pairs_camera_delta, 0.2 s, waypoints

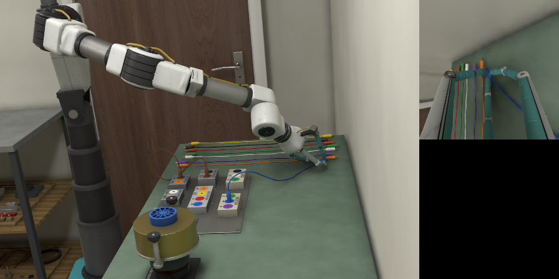R 346 66 1772, 66 40 64, -41 90 -14, 11, tips 0 -16 199, 10 2 197, -10 2 197. Base. Camera 664, -11 -94 -31

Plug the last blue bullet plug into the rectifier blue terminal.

position x=+0 y=-1 z=+0 rotation rx=+0.0 ry=-0.1 rz=+0.1 grip=-11 thumb thumb_x=+0 thumb_y=-1 thumb_z=+0 index index_x=-9 index_y=+1 index_z=-2 middle middle_x=+9 middle_y=+2 middle_z=-2 | base forward=+0 left=+0 turn_left=+0.0
